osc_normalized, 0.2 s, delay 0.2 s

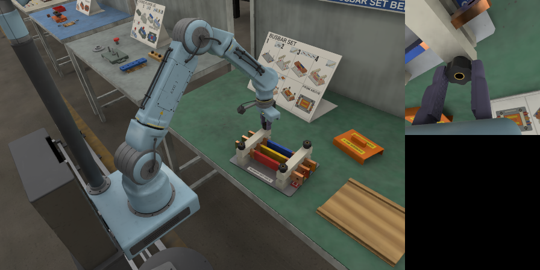R 577 -42 104, 0 0 -100, 25 97 0, 29. Camera -119 -666 824, 42 65 -63, 78 -62 -12

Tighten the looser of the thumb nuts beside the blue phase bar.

[0.024, -0.031, 0.000, 0.002, 0.000, -0.650, 0.99]
